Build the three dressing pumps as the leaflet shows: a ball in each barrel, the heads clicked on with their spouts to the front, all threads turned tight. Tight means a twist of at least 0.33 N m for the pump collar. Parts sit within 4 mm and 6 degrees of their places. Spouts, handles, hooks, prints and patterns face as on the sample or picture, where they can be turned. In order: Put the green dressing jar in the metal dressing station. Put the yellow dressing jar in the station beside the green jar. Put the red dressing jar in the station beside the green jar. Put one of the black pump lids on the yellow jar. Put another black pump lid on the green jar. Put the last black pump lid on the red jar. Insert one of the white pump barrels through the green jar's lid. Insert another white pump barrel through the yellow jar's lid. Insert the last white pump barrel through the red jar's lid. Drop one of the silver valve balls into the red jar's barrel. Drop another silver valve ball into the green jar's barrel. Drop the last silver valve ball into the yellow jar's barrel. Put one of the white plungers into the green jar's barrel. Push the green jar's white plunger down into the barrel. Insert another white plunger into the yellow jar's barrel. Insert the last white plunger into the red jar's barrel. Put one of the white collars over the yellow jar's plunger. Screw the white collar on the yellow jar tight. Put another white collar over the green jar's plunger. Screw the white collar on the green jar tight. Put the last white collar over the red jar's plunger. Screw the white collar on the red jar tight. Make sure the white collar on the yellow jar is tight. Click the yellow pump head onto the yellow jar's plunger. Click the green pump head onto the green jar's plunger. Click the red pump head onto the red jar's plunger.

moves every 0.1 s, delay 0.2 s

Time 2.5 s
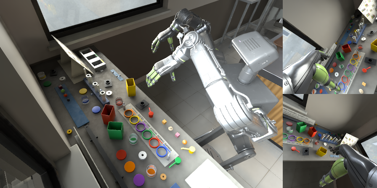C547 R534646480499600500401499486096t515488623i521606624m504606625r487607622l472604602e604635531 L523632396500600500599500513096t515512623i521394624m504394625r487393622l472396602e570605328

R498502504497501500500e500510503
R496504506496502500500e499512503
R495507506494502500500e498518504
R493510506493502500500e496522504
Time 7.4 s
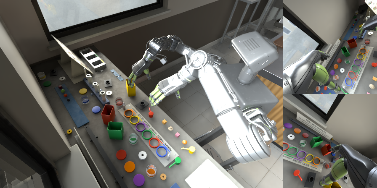C547 R498667431500600500413500451096t515489623i523606624m506606625r490540566l479539560e551650505 L527639370500600500599500513096t515512623i521394624m504394625r487393622l472396602e577613304

L509511448
L509511448
L509511449
L509511449
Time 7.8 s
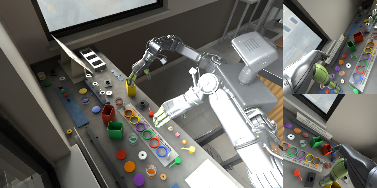C547 R498667431500600500413500451096t515489623i523606624m506606625r490540566l479539560e551650506 L530644348499600501599501512096t515512623i521394624m504394625r487393622l472396602e589623286

L508511449
R501499501 L508511450
L508511453
L507508463
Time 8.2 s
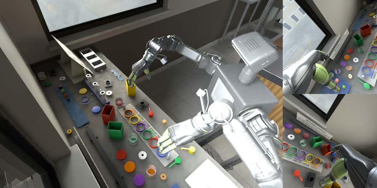C547 R498667431500600500413500451096t515489623i523606624m506606625r490540566l479539560e551650506 L533649325499600501599501512096t515512623i521394624m504394625r487393622l472396602e603635275

L505505474
L503502488
hold
hold
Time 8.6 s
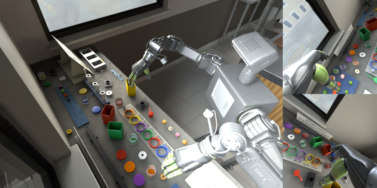C547 R498667431500600500413500451096t515489623i523606624m506606625r490540566l479539560e551650506 L536653308499600501599501512096t515512623i521394624m504394625r487393622l472396602e613643270

hold
hold
R502498501 L502498501
L502497501
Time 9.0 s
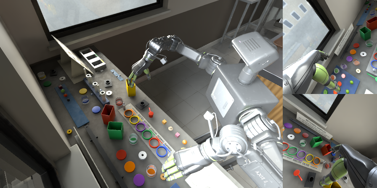C547 R498667431500600500413500451096t515489623i523606624m506606625r490540566l479539560e551650505 L536654307499600500599501512096t515512623i521394624m504394625r487393622l472396602e614643270

R502498501
hold
hold
L501499501
hold
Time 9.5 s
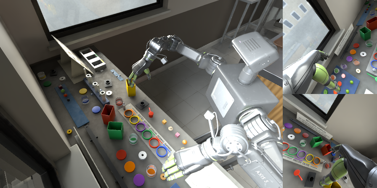C547 R499667431500600500413500451096t515489623i523606624m506606625r490540566l479539560e551649506 L536653307499600500599501512096t515512623i521394624m504394625r487393622l472396602e614643270

B500498501
B502492505
B504483512
B505473518
B507465522
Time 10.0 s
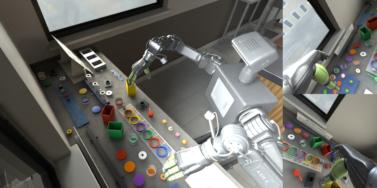C547 R498666431500600500413500450096t515489623i523606624m506606625r490540566l479539560e550649506 L537653307499600501599501513096t515512623i521394624m504394625r487393622l472396602e614643271

B509458527
B511451532
B512446535
B513443538
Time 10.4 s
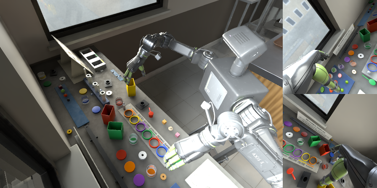C547 R490667438500600500417500444096t515489623i523606624m506606625r490540566l479539560e538650515 L538653318499600500598501520096t515512623i521394624m504394625r487393622l472396602e617643284

B514440540
L501499501 B514438541
B514438541
B514439540
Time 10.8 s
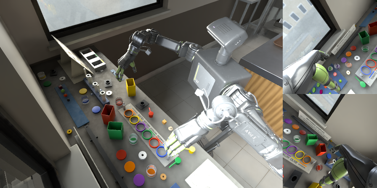C547 R477666445500600500424500435096t515489623i523606624m506606625r490540566l479539560e516649527 L539653331499600500595501532096t515512623i521394624m504394625r487393622l472396602e621643307

B513441538
B512445536
R502499500500500501500 B511451533
B510457529
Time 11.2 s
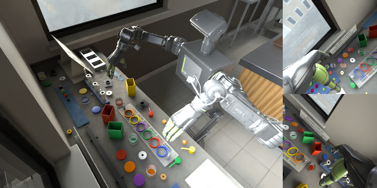C547 R462667452500600500433500426096t515489623i523606624m506606625r490540566l479539560e491649538 L537653347499600500590501543096t515512623i521394624m504394625r487393622l472396602e623643333

B508464524
B506472518
B504480513
B502489507
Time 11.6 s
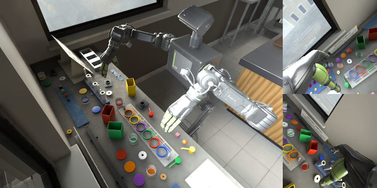C547 R452667456500600500439500421096t515489623i523606624m506606625r490540566l479539560e472649544 L535653357499600500586501550096t515512623i521394624m504394625r487393622l472396602e622643351

hold
hold
hold
hold
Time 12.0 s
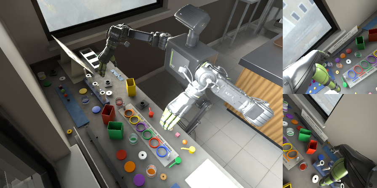C547 R450667456500600500441500420096t515489623i523606624m506606625r490540566l479539560e467649545 L535653359499600500585501552096t515512623i521394624m504394625r487393622l472396602e622643357

hold
hold
R500499502
hold
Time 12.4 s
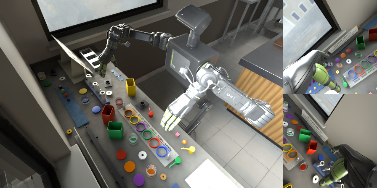C547 R450667456499600500441500420096t515489623i523606624m506606625r490540566l479539560e467649545 L535653358499600500585501552096t515512623i521394624m504394625r487393622l472396602e622643356

hold
hold
hold
hold
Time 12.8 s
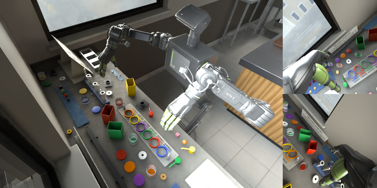C547 R450667456499600500441500420096t515489623i523606624m506606625r490540566l479539560e467649545 L535653358499600500585501552096t515512623i521394624m504394625r487393622l472396602e621643356

hold
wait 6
R502504492500498500500i500499501m500499500
R504510481500495500500t500502501i500497501m500497500
R507516469500492500500
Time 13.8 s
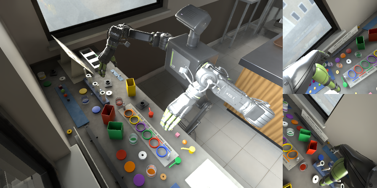C547 R450667456499600500441500420096t515489623i523606624m506606625r490540566l479539560e467649545 L535653358499600500585501552096t515512623i521394624m504394625r487393622l472396602e621643356

R509521459500490500500t500504501i501497500m500496500
R509523454500490500500t500508502i501500500m500499500
R510523454499489500500t500504500i501500499m500496500
R510523454499489500500i500501499e499510462
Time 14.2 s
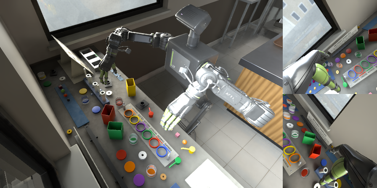C547 R452673443500600500450500414095t515491624i523600626m506602625r490540566l479539560e465652535 L535653358499600500585501552096t515512623i521394624m504394625r487393622l472396602e621643356

R510524454499489500500t500501499i500501499m500496500e501509460
R509523454499489500500t500501500i500503498e504509459
R509524455500489501500t500503500i500504498m501496500
R509522455499489501500i500504498
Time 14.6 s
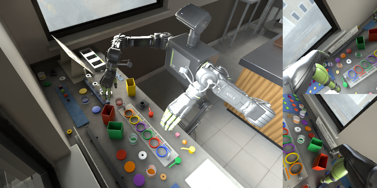C547 R456684421500600500465500406086t515496624i523595627m506598625r490540566l479539560e464656518 L535653358499600500585501552096t515512623i521394624m504394625r487393622l472396602e622642356

R509523455499489500500t500506501i500506499
R509523455499489500500t500521501i500498501m500491500r500501498l500500498
R509522457499490500500t500502500i501497498m500498500r500501500l501500500
R506519469499493500500t500504500i500501500m500496500
